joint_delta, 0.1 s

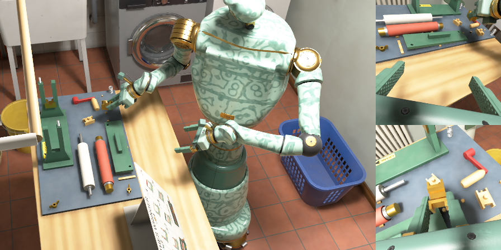R joints -33 7 25 141 8 -99 -92, 202 -500 121, 23 -72 -65, -95 -30 0, 27. L joints 63 21 -91 110 70 -36 8, 330 -137 173, 0 -85 -53, -100 -1 1, 110. Torso joints 437. Base. Camera 1549 125 1532, -69 -14 -71, -29 95 9

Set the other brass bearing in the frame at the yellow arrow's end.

R614530531506586389453473 B500500500
